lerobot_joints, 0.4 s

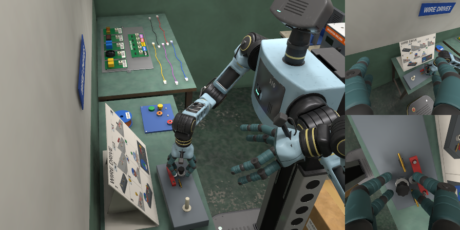R joints 26 13 -51 102 30 -101 72, 396 -14 84, 5 9 -99, 96 -27 2, 35, tips 19 -26 131, 19 25 131, -19 26 131, -19 -25 131. L joints -23 57 84 139 -67 90 -83, 328 332 510, 74 -44 -51, -45 -89 10, 112, tips 19 66 131, 19 -66 131, -19 -66 131, -19 66 131. Torso joints 785. Base. Camera 596 837 1056, -15 -77 -62, -98 18 1
{"right_j1.pos": 26.0, "right_j2.pos": 12.6, "right_j3.pos": -51.3, "right_j4.pos": 101.6, "right_j5.pos": 30.0, "right_j6.pos": -101.3, "right_j7.pos": 71.8, "right_grip.pos": 31, "right_thumb_x.pos": 18.6, "right_thumb_y.pos": -25.7, "right_thumb_z.pos": 131.2, "right_index_x.pos": 18.6, "right_index_y.pos": 25.5, "right_index_z.pos": 131.0, "right_middle_x.pos": -18.6, "right_middle_y.pos": 25.5, "right_middle_z.pos": 130.8, "right_ring_x.pos": -18.6, "right_ring_y.pos": -25.3, "right_ring_z.pos": 131.0, "left_j1.pos": -22.7, "left_j2.pos": 57.1, "left_j3.pos": 83.7, "left_j4.pos": 138.5, "left_j5.pos": -66.7, "left_j6.pos": 89.7, "left_j7.pos": -82.8, "left_grip.pos": 100, "left_thumb_x.pos": 18.6, "left_thumb_y.pos": 66.1, "left_thumb_z.pos": 131.0, "left_index_x.pos": 18.6, "left_index_y.pos": -66.1, "left_index_z.pos": 131.0, "left_middle_x.pos": -18.6, "left_middle_y.pos": -66.1, "left_middle_z.pos": 131.0, "left_ring_x.pos": -18.6, "left_ring_y.pos": 66.2, "left_ring_z.pos": 131.0, "t1.pos": 785.4, "forward.pos": 0.0, "left.pos": 0.0, "turn_left.pos": 0.0}

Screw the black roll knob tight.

{"right_j1.pos": 39.0, "right_j2.pos": 16.6, "right_j3.pos": -65.4, "right_j4.pos": 98.9, "right_j5.pos": 40.0, "right_j6.pos": -100.7, "right_j7.pos": 20.6, "right_grip.pos": 31, "right_thumb_x.pos": 18.6, "right_thumb_y.pos": -25.7, "right_thumb_z.pos": 131.1, "right_index_x.pos": 18.6, "right_index_y.pos": 25.5, "right_index_z.pos": 131.0, "right_middle_x.pos": -18.6, "right_middle_y.pos": 25.5, "right_middle_z.pos": 130.7, "right_ring_x.pos": -18.6, "right_ring_y.pos": -25.2, "right_ring_z.pos": 131.0, "left_j1.pos": -22.6, "left_j2.pos": 57.1, "left_j3.pos": 83.7, "left_j4.pos": 138.5, "left_j5.pos": -66.7, "left_j6.pos": 89.8, "left_j7.pos": -82.8, "left_grip.pos": 100, "left_thumb_x.pos": 18.6, "left_thumb_y.pos": 66.1, "left_thumb_z.pos": 131.0, "left_index_x.pos": 18.6, "left_index_y.pos": -66.2, "left_index_z.pos": 131.0, "left_middle_x.pos": -18.6, "left_middle_y.pos": -66.2, "left_middle_z.pos": 131.0, "left_ring_x.pos": -18.6, "left_ring_y.pos": 66.2, "left_ring_z.pos": 131.0, "t1.pos": 785.4, "forward.pos": 0.0, "left.pos": -0.2, "turn_left.pos": 0.0}
